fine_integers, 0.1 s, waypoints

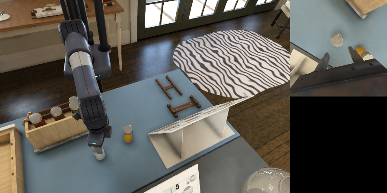R 697 103 146, 1 0 -100, -95 32 -1, 64. Base. Camera 1051 166 820, -63 18 -75, 21 98 5
69707,10276,14629,-18248,25447,-19,6414,0,0,0

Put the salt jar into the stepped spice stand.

69600,9699,14633,-21186,23086,0,6414,-1,-7,0
